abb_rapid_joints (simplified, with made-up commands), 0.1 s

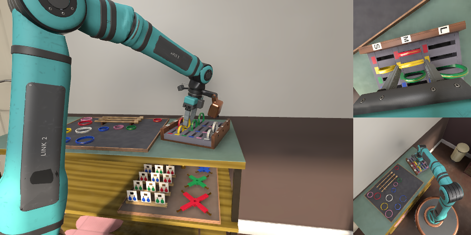R joints 51 7 105 14 72 70, 497 -462 60, 14 20 -97, 81 -58 0, 61. Camera -341 -292 314, 95 -13 -27, -14 -99 -3
MoveAbsJ [51.3,7.3,104.7,14.1,72.4,69.6], v10, fine, tool0;
g_MoveTo 61.4;

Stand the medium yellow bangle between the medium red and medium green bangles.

MoveAbsJ [49.0,6.6,105.5,6.3,69.2,74.4], v400, fine, tool0;
g_MoveTo 59.1;
